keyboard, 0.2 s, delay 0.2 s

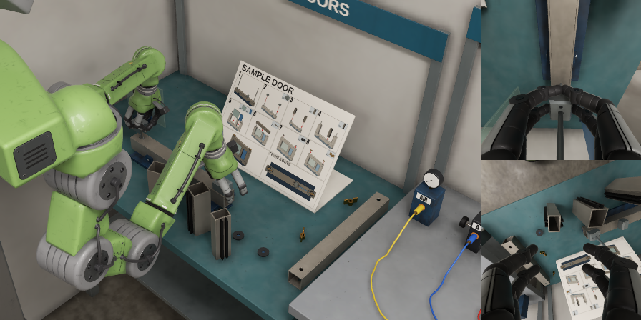R -24 1112 1240, 19 94 29, -50 -16 85, 70, tips 18 -43 147, 18 43 146, -18 43 147, -18 -43 146. L -285 1247 1651, -16 98 14, -67 0 -74, 0, tips 18 6 142, 18 -5 142, -18 -23 147, -18 24 147. Base. Camera 2121, 1 64 77, 100 -1 0

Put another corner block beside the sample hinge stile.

L> f11 z9 thumb 0 -1 -1 index 0 2 -1 middle 0 2 -1 ring 0 -2 -1
